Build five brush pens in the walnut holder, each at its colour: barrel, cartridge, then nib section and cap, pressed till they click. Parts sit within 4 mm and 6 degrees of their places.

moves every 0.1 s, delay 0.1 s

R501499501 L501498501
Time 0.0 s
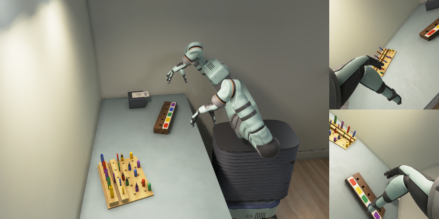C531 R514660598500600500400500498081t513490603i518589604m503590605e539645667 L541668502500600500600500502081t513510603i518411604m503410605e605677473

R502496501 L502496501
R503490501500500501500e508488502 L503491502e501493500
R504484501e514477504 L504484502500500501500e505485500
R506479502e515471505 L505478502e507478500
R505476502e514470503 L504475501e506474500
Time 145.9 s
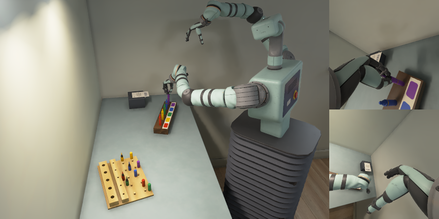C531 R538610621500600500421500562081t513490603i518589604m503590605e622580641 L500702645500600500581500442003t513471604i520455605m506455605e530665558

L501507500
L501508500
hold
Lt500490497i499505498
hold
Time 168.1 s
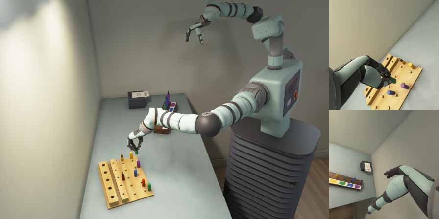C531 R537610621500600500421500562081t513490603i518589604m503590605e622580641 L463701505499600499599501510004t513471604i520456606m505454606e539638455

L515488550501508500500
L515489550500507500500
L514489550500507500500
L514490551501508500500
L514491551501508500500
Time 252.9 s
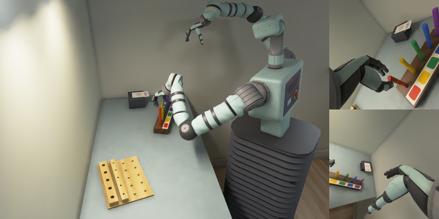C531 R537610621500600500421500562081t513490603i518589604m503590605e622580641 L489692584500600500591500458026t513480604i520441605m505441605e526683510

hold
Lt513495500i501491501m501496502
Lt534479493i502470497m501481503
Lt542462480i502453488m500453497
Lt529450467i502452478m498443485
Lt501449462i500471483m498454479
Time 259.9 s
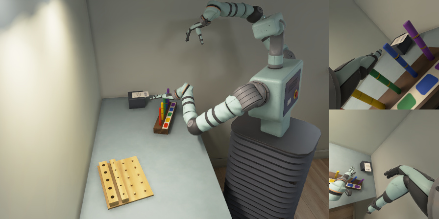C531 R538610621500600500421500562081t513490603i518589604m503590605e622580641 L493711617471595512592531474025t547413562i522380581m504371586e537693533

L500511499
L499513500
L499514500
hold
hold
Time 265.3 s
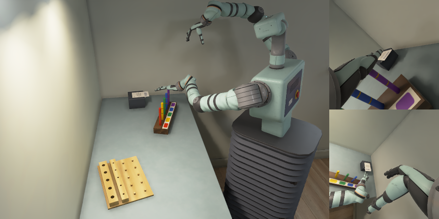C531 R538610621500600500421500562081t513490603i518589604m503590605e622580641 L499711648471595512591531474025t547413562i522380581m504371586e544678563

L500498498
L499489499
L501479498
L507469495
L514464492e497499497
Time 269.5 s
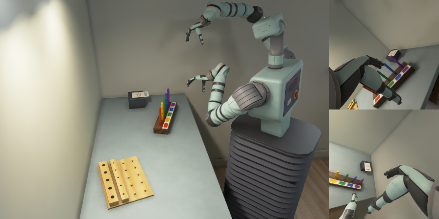C531 R538610621500600500421500562081t513490603i518589604m503590605e622580641 L543683624472595512592531474081t513510603i518410604m504410605e563697557

hold
hold
hold
hold
hold
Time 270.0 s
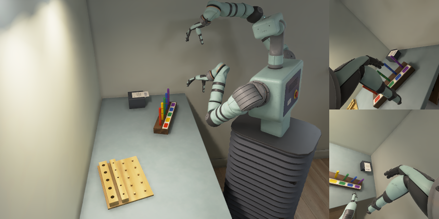C531 R538610621500600500421500562081t513490603i518589604m503590605e622580641 L543683624472595512592531474081t513510603i518410604m504410605e563697557

done
